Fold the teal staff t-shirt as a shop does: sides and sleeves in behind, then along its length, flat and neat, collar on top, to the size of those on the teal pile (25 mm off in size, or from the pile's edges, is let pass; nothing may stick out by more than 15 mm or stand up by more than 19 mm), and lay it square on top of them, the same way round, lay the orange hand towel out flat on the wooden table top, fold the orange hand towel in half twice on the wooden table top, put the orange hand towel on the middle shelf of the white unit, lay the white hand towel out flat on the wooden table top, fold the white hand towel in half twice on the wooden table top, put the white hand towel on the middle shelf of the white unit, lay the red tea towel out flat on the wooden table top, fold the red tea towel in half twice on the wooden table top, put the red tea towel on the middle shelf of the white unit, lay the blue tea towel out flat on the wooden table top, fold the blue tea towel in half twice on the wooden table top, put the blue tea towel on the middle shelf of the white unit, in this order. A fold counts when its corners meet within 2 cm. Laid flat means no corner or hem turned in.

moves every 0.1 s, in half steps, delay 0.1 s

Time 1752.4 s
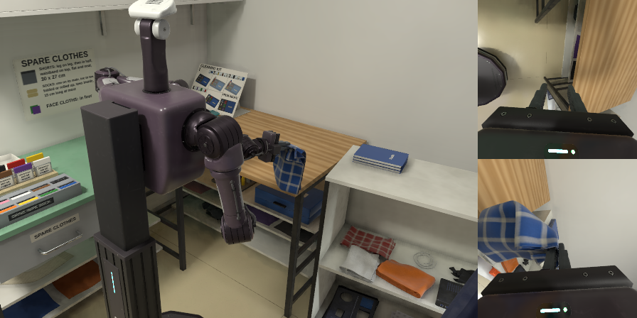C525 R560655604576521562515402514005e511676494 L470676640528591532558458570041e381602633

B498455503
B498446503
B498440504
B498437505
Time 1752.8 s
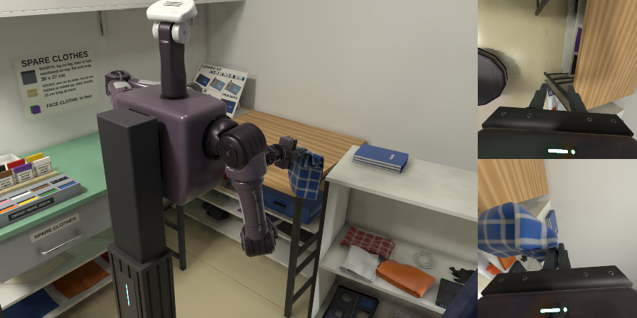C525 R576655589575521563516402513005e528676479 L486674624527591533558458570041e397602617

B499436505
B499437505
B498440504
B498444503
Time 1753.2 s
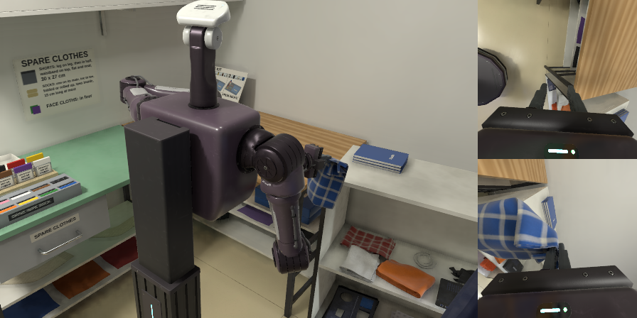C525 R596655573574521564516402514005e549676463 L505675607526591533557458571041e415602598

B498451503
B499460503
B499470503
B500481502
